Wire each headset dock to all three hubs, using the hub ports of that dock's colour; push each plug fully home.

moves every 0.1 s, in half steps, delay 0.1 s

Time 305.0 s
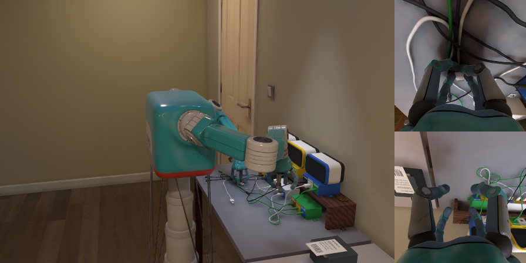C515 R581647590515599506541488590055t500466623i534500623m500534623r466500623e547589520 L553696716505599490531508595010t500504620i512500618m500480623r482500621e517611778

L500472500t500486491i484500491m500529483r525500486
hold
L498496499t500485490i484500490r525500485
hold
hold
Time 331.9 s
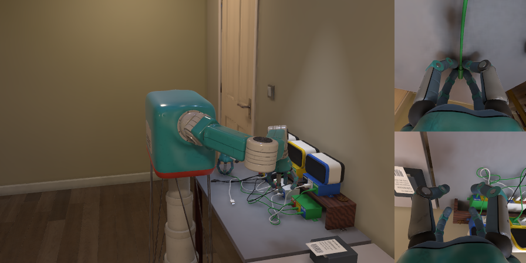C515 R581647590515599506541488590055t500466623i534500623m500534623r466500623e547589520 L535697752493599508492508401013t500513623i514500623m500487624r484500624e482623789

L496502502t500501500i495500500
L496502502i495500500r500500499
Lt500494497i492500496m500509496r510500495
Lt500483491i479500485m500524486r525500485
Lt500475483i468500472m500534473r535500473
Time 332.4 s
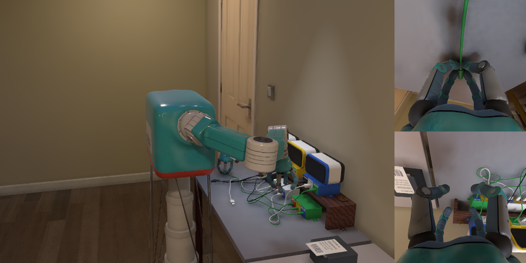C515 R581647590515599506541488590055t500466623i534500623m500534623r466500623e547589520 L535697753493599509492508401011t500511622i509500623m500487622r485500623e482624789

Lt500475481i467500469m500534470r535500470
Lt500477482i470500472m500533471r535500471
Lt500479484
hold
L500498500
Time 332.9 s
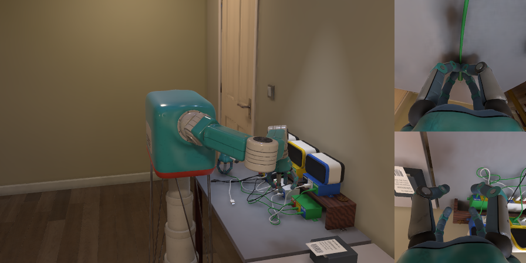C515 R581647590515599506541488590055t500466623i534500623m500534623r466500623e547589520 L534697753493599509492508401004t500506620i506500621m500489622r488500622e482624789

L500496500
L498492499e503492505
L498486499
L500466500500502500500
L501442498500504500500
L512432482498522499500
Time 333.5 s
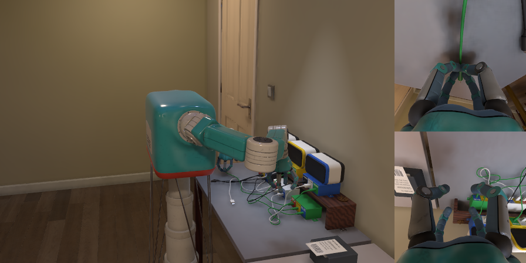C515 R581647591515599506541488590055t500466623i534500623m500534623r466500623e547589520 L535689752493599509488508401004t500506620i506500621m500489622r488500622e483620791

L526434462496544499500
L536446449496558499500
L536460447496562499500
L534468448497562500500
L532472451498562499500
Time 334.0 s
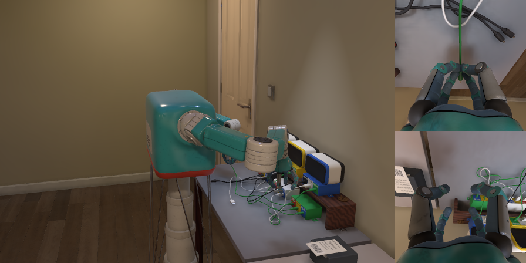C515 R581647590515599506541488590055t500466623i534500623m500534623r466500623e547589520 L543678740498600508443505418004t500506620i506500621m500489622r488500622e495617788

L531476453498562499500
L529476454498562499500e545488483
L530476457500562497500e545484483
L531476458500564497500
L534478458500564497500
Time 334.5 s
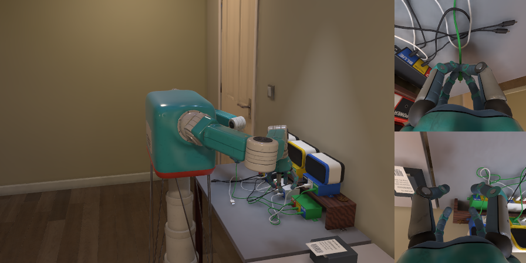C515 R581647590515599506541488590055t500466623i534500623m500534623r466500623e547589520 L553671727505600506405507470004t500506620i506500621m500489622r488500622e507614783

L537476461503562497500
L543480466503562497500
L553482473503562497500
L564486485505562497500
L572490497507562495500
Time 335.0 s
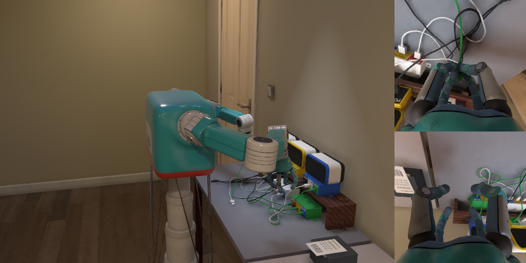C515 R581647590515599506541488590055t500466623i534500623m500534623r466500623e547589520 L566667720511599505403510522004t500506620i506500621m500489622r488500622e519610777

L579496508505554497500
L581500517504542498500
L573500518503524497500
L557500515
L534498509
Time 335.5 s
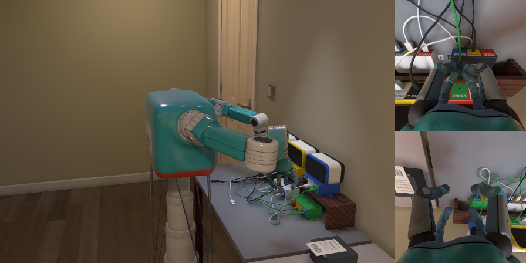C515 R581647590515599506541488590055t500466623i534500623m500534623r466500623e547589520 L586668723514599504415510551004t500506620i506500621m500489622r488500622e526607771

hold
L500496500
hold
L500498500500502500500
L506498502500504503500
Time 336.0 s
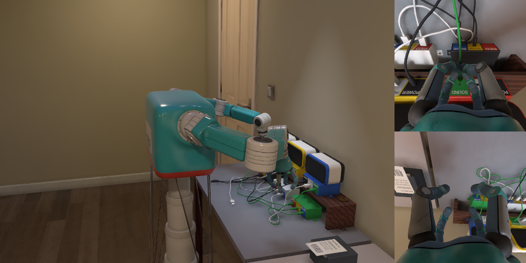C515 R581647590515599506541488590055t500466623i534500623m500534623r466500623e547589520 L588668724515599504415511552004t500506620i506500621m500489622r488500622e526607770

L516498503499506507500
L517498504498504506500
L513500503
L509502502500500500500
L507502501
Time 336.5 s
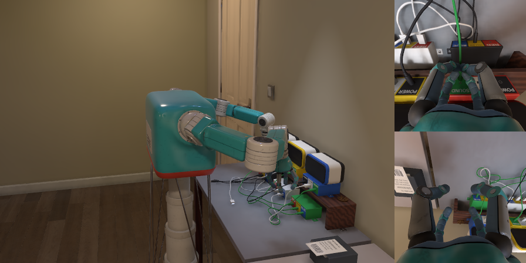C515 R581647591515599506541488590055t500466623i534500623m500534623r466500623e547589520 L592668724511599502416508554004t500506620i506500621m500489622r488500622e529607767

L509500502501500496500
L510496503501500493500
L513492503502500491500
L517490504502500491500
L523490506502500491500
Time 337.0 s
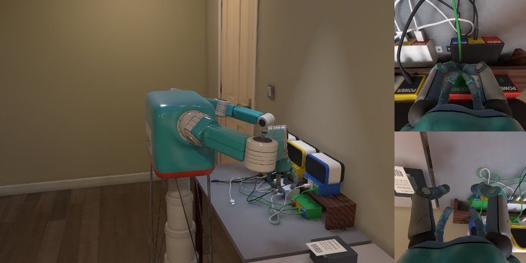C515 R581647590516599506541488590055t500466623i534500623m500534623r466500623e547589520 L593668725515599503417511554004t500506620i506500621m500489622r488500622e529607767

L528490507
L529492508
L531492510
L529494508500500497500
L529492508499500502500
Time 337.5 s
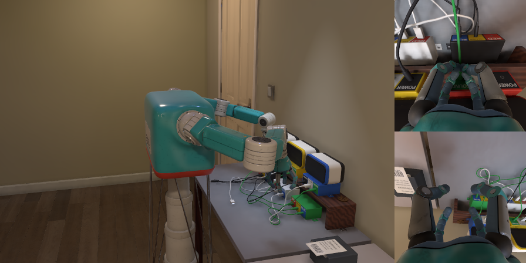C515 R580647590516599506541488590055t500466623i534500623m500534623r466500623e547589520 L594667725514599503417510554004t500506620i507500620m500489622r488500622e530607766

L523492506499500502500e508490494
L515494504e504486501
L512494504e502492501
hold
hold
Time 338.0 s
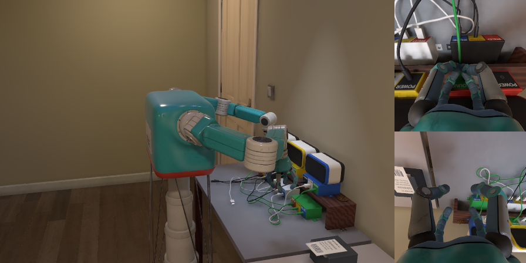C515 R581647590516599506541488590055t500466623i534500623m500534623r466500623e547589520 L594667725512599503416509554004t500506620i507500620m500488622r488500623e530605766

L512494504
Lr534500470
Lt500485489i476500479m500528477r529500477
L510494503501500498500t500503498i496500494m500508492r509500492
L507494503t500520503i518500502m500487500r487500500
L506494502t500525504i524500503m500481501r481500501
L505494504t500523504i526500504m500479502r478500501
L505496504t500510501i515500502m500481502r476500502
